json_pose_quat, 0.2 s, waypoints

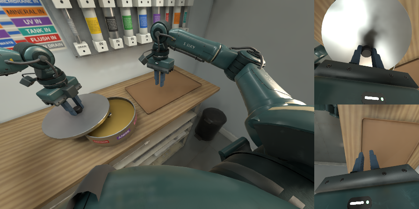R 492 -240 971, 0 1 -100, 88 48 0, 18. L 510 130 941, 0 0 -100, 80 -60 0, 29. Base. Head -26 44. Camera 103 -36 1253, 64 -31 -70, -44 -90 0
{"right": {"position": [0.492, -0.240, 0.971], "rotation": [0.000, -0.511, -0.859, -0.003], "gripper": 0.018}, "left": {"position": [0.510, 0.130, 0.941], "rotation": [0.001, -0.895, -0.445, 0.002], "gripper": 0.029}, "base": [0.000, 0.000, 0.000], "head": [-0.455, 0.772]}

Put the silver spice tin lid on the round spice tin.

{"right": {"position": [0.493, -0.239, 0.971], "rotation": [0.001, -0.508, -0.861, -0.003]}, "left": {"position": [0.492, 0.080, 0.940], "rotation": [0.001, -0.896, -0.444, 0.003], "gripper": 0.020}, "base": [0.000, 0.000, -0.001], "head": [-0.451, 0.770]}
